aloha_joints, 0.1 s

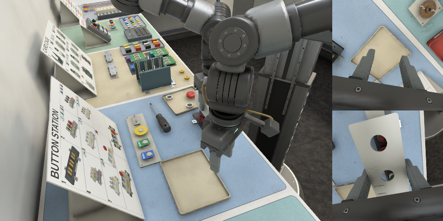R joints 93 12 -118 134 -68 -17 -26, 330 -133 119, 0 0 -100, -81 59 0, 58. L joints 98 -3 -115 72 -68 15 72, 567 20 172, 0 0 -100, 100 -7 0, 46. Torso joints 857. Base. Camera 913 161 617, -59 -51 -62, -60 80 -8
[1.705, -0.056, -1.999, 1.252, -1.193, 0.262, 1.262, 0.42, 1.618, 0.216, -2.066, 2.341, -1.181, -0.296, -0.459, 0.53, 0.857, 0.000, 0.000, 0.000]

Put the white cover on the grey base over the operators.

[1.703, -0.060, -2.001, 1.247, -1.192, 0.262, 1.261, 0.42, 1.538, 0.206, -2.097, 2.272, -1.171, -0.359, -0.526, 0.45, 0.858, 0.000, 0.000, 0.000]
